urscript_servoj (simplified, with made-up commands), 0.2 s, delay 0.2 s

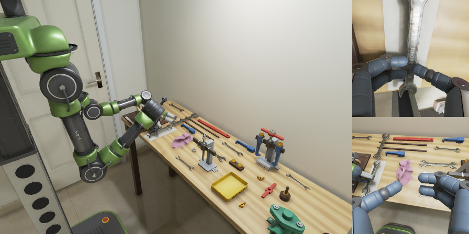R joints 11 -3 133 55 -95 72, 536 -172 1109, 75 16 -64, 21 -98 0, 25, tips 0 -21 130, 12 20 130, -12 20 131. L joints -4 21 72 52 -89 95, 594 71 876, 0 -21 -98, 0 -98 21, 7, tips 0 11 130, 12 -13 131, -12 -13 131. Torso joints 694. Base. Camera -20 -980 1679, 51 70 -50, 80 -60 -2
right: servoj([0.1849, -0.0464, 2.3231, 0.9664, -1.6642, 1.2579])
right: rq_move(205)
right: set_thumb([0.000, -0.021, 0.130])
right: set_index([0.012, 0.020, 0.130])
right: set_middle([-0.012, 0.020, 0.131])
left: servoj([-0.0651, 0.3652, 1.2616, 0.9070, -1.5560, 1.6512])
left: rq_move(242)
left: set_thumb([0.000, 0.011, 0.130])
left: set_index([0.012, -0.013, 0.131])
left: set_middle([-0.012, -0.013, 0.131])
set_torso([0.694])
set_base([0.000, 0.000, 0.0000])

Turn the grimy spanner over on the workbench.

right: servoj([0.1807, 0.0877, 2.1432, 1.2221, -1.6470, 1.4831])
right: rq_move(204)
right: set_thumb([0.000, -0.022, 0.130])
right: set_index([0.012, 0.020, 0.131])
left: servoj([0.0337, 0.3870, 1.4180, 1.1497, -1.6818, 1.8200])
left: rq_move(255)
left: set_thumb([0.000, -0.001, 0.120])
left: set_index([0.012, -0.002, 0.125])
left: set_middle([-0.012, -0.002, 0.126])
set_base([0.000, 0.000, -0.0001])
